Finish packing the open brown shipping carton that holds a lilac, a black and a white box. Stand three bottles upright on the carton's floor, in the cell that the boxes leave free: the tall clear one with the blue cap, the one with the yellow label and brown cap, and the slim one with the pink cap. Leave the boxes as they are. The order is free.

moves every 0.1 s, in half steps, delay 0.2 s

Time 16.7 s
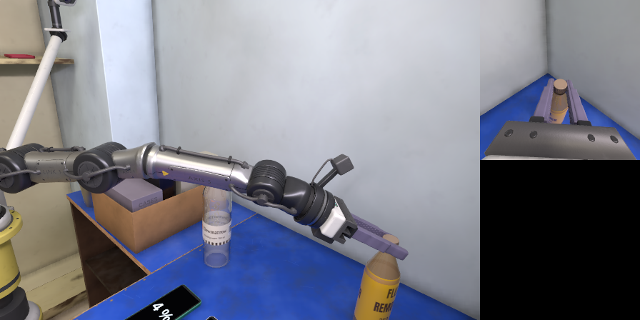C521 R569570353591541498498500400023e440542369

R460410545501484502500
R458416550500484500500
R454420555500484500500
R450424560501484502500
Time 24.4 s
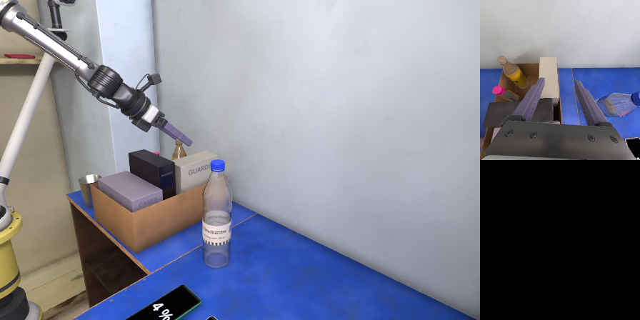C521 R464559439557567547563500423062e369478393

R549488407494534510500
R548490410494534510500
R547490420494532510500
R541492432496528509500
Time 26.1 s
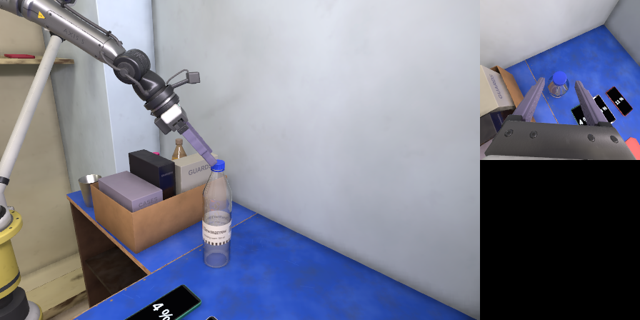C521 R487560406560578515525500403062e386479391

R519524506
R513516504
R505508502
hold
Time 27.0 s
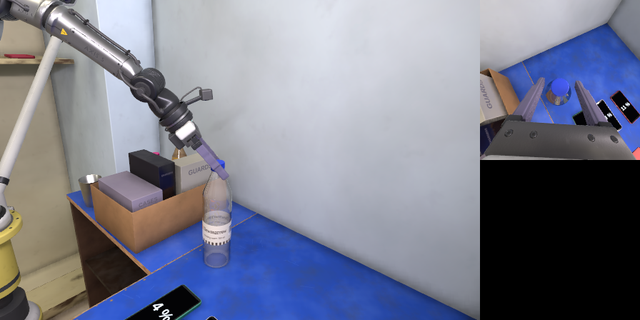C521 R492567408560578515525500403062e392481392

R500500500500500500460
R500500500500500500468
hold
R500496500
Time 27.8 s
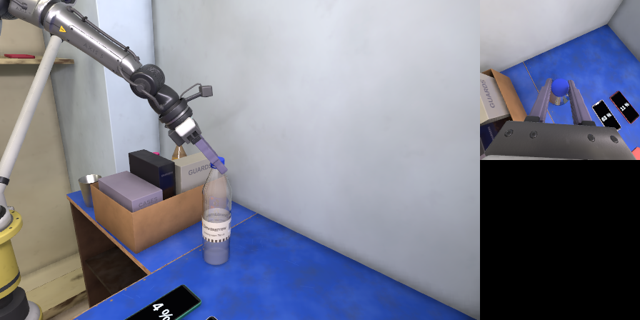C521 R492562409560578517527500404031e389480392

R490410534500482500500
R488404542500482500500
R486402548500480500500
R484404551500480500500
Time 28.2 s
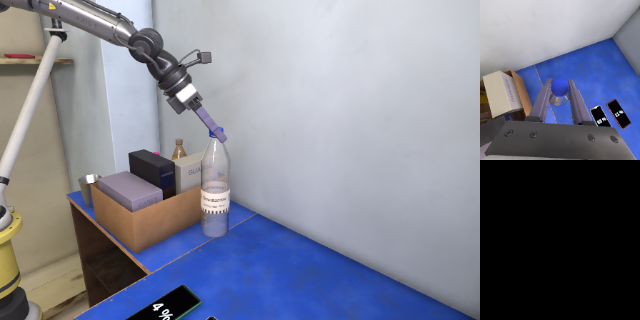C521 R490543417557579524539500408031e384477393

R480408557502480499500
R476412564502478499500
R470420569500478500500
R462430576500478500500
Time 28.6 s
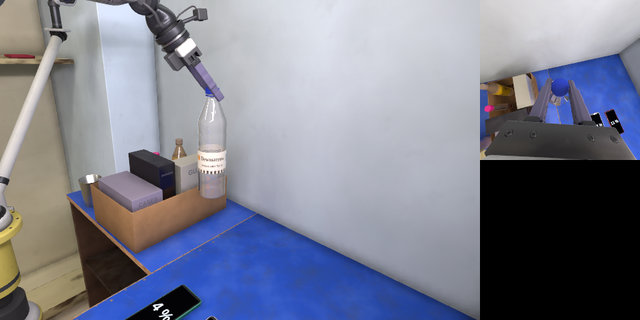C521 R486522429553578533553500415031e381476394

R453442580500478500500
R446452584503478501500
R441464586503478501500
R437476588500480500500
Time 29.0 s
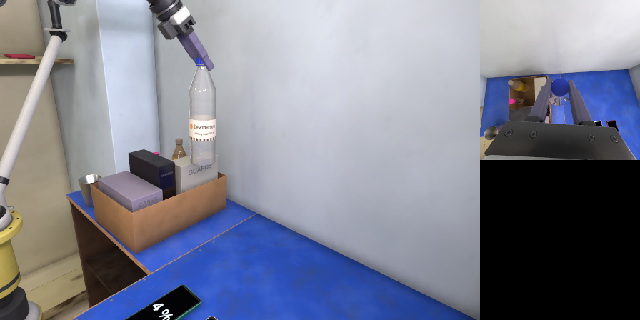C521 R475509447546579541567500425031e379476398

R436488589500480500500
R435500587500480500500
R435518583501482502500
R439536574501486502500
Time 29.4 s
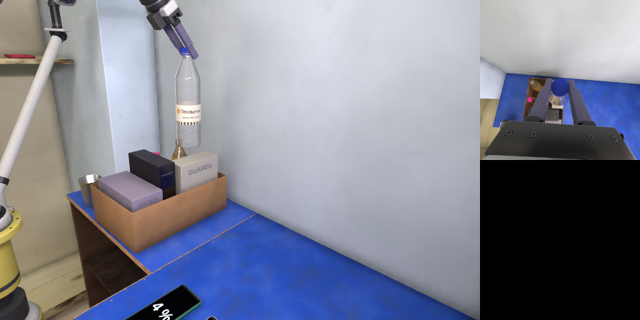C521 R461506467540579547577499437031e375476402

R453566544502492499500
R470588511502498499500
R480588488501504502500
R486574478498506501500
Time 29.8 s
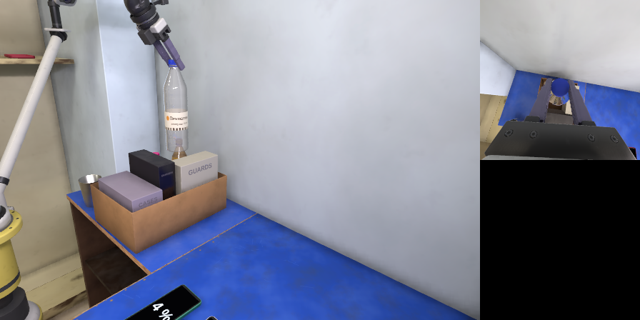C521 R451519477537578551581500442031e370474402

R491556478500506500500
R494538483500504500500
R495520491
hold
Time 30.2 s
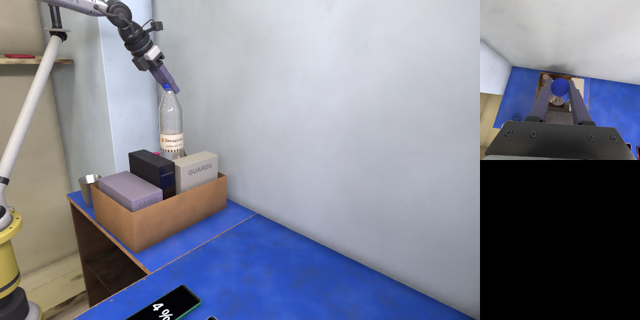C521 R448532473538578549579500439031e366474399

hold
hold
R502522499
R502546499
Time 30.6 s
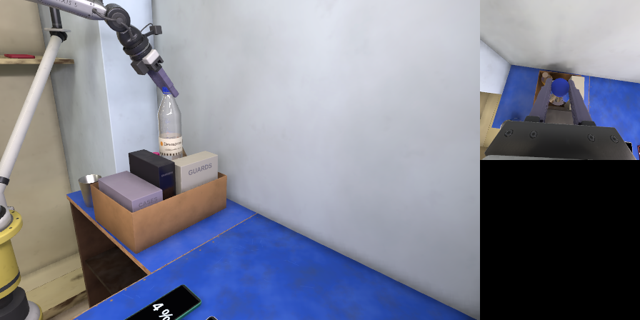C521 R448533472538578549579500438031e366474399

R500566500
R500576500
R500584500
R500582500
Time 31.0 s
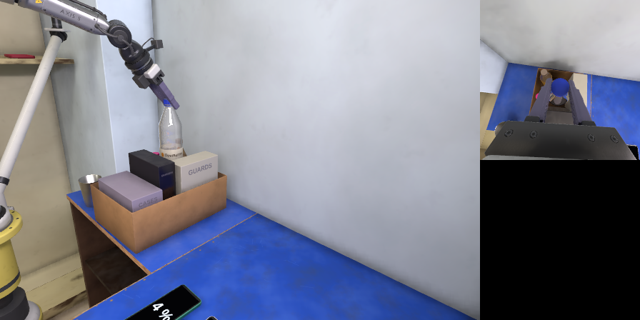C521 R448547473538578549579500438031e368475401

R500570500
R499554498
R499536498
R500524500
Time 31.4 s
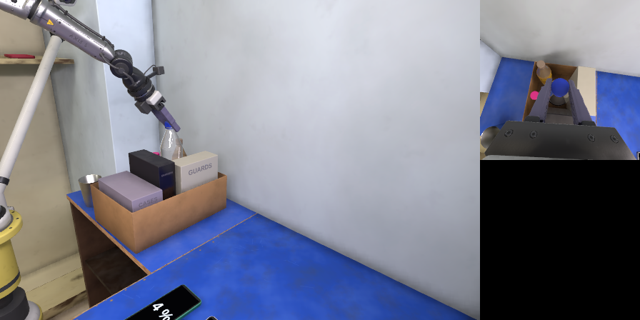C521 R448562472538578549579500438031e373477404

R500514500
R498508501
hold
R500502500
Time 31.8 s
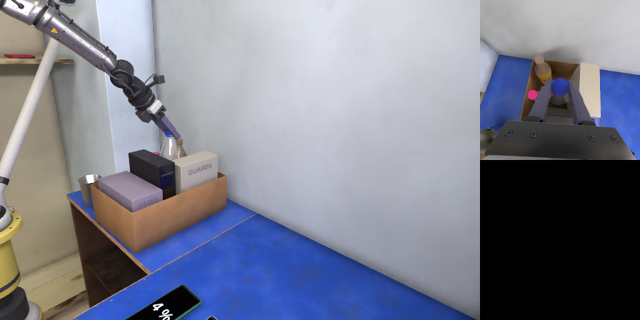C521 R448566472539578549579500438031e375478405

hold
hold
R500504500500500500531
hold
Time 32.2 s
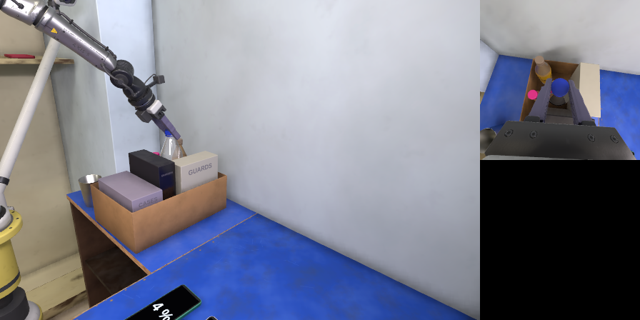C521 R448566472538578549579500438031e375478405

hold
hold
hold
hold
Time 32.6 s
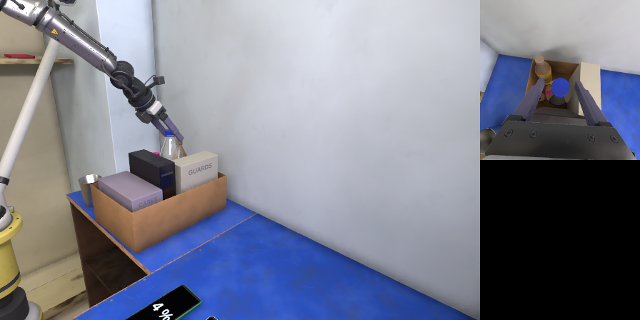C521 R448566472538578549579500438062e375478405

R499490498
R495474496
R493458490
R490444485
R486432482
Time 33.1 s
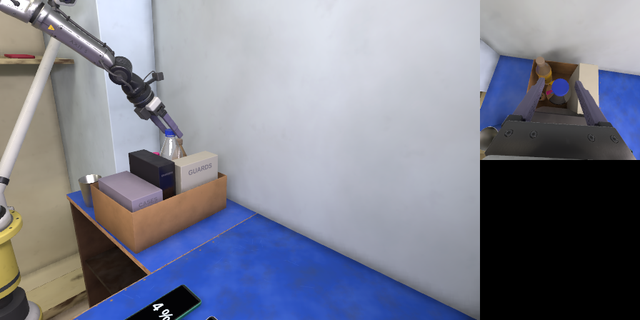C521 R447561471539578549579500438062e372476403

R485424483
R486426482
R487434484
R491446487
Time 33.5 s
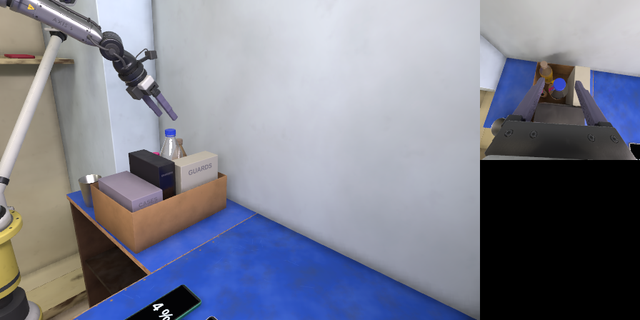C521 R444545467539578549579500438062e363473396

R493460490
R495476496
hold
hold
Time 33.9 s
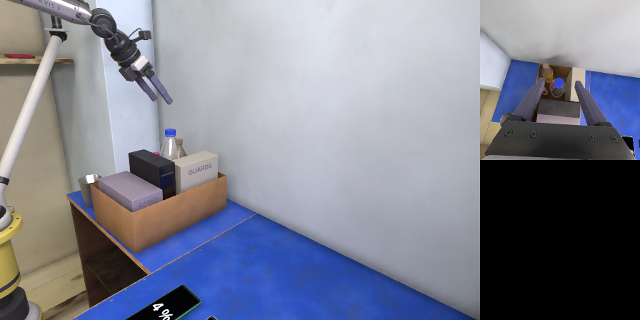C521 R443536465539578549579500438062e360473394

R500500500
hold
hold
hold
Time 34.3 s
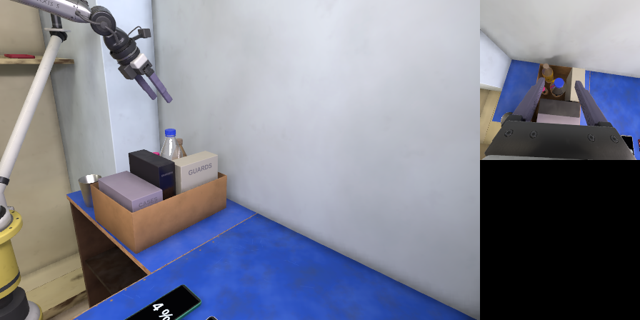C521 R442536465538578549579500438062e360473394

hold
hold
hold
hold
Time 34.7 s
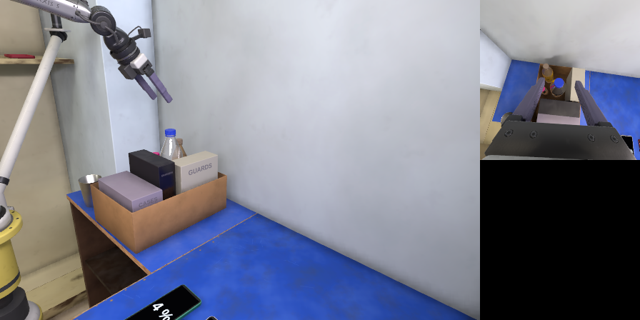C521 R443536465538578549579500438062e360473394

done
